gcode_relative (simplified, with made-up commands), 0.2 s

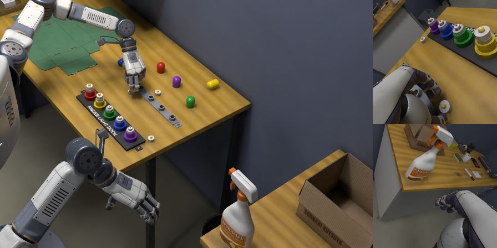R 564 -268 307, 0 0 -100, 100 0 0, 96, tips 15 -12 123, 21 106 124, 4 106 125, -13 107 122, -28 104 102. L 397 534 42, 0 0 -100, -50 87 0, 34, tips 15 -22 124, 24 -71 126, 7 -71 125, -10 -40 66, -22 -39 60. Base. Camera 747 -1085 1393, -5 73 -69, 99 12 5

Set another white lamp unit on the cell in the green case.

T2 G91 G1 X-0.1 Y0.4 Z-16.1 A0.0 B0.0 C0.0 S23.9
T2 M100 (thumb) 0.0 -2.6 0.0
T2 M100 (index) 0.0 3.0 -0.5
T2 M100 (middle) 0.0 2.0 0.0
